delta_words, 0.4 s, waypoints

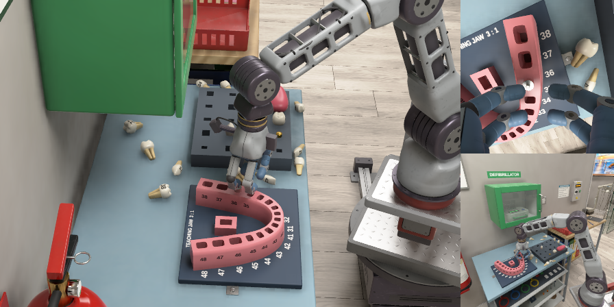R 65 1024 1256, -1 100 -1, 38 1 92, 27, tips 19 -22 131, 18 21 131, -18 20 130, -18 -20 130. Base. Camera 1100, 2 60 80, 100 -3 0

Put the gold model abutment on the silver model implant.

R right 58 up 6 away 135 tipnear 1 cw 12 tipright 1 close 1t500499499i500500500m500500500r500500500 B500500500
